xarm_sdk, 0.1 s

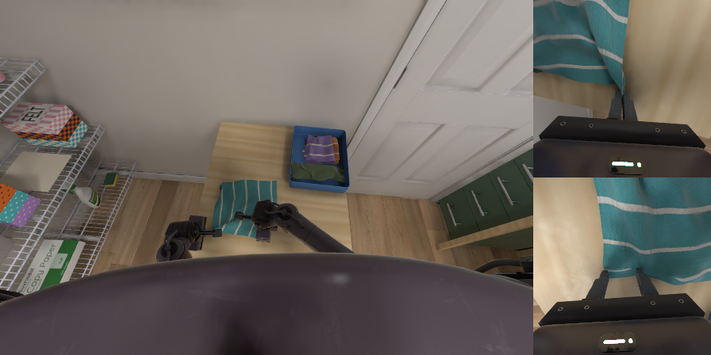R 338 -6 774, 3 -1 -100, 99 -14 3, 50. L 341 225 779, 26 -4 -96, -96 14 -26, 2. Base. Camera 119 -2 1589, 49 -2 -87, -4 -100 0
right.set_servo_cartesian([338.1, -5.7, 774.4, 178.4, 0.3, 81.9])
right.set_gripper_position(383)
left.set_servo_cartesian([341.2, 225.1, 778.8, -164.8, -0.1, -98.2])
left.set_gripper_position(19)
base.move(0.0, 0.0, 0.0)

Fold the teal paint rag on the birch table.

right.set_servo_cartesian([337.7, -6.2, 772.9, 178.2, 0.3, 81.9])
right.set_gripper_position(386)
left.set_servo_cartesian([338.5, 225.8, 778.5, -156.7, -0.3, -98.2])
left.set_gripper_position(0)
base.move(-0.1, 0.1, 0.0)
